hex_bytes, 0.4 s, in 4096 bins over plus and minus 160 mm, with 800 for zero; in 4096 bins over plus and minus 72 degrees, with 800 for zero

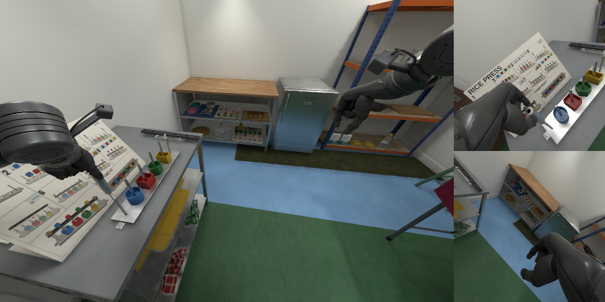R 326 205 375, 0 100 0, -10 0 100, 12, tips 14 28 125, 15 66 126, 6 43 74, -10 41 66, -22 39 60. L -354 307 283, 5 99 16, 88 3 -47, 6, tips 15 -32 124, 15 -61 126, 7 -45 63, -10 -42 56, -22 -41 51. Base. Head -6 33. Camera 528, 1 62 78, 100 -1 0

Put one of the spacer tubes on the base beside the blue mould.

800800800800800800E108008008008008008008008008008008008008008008007F580087080E7F87F4FFF80580C8028008008008008008008067ED7ED800800800800800800800800
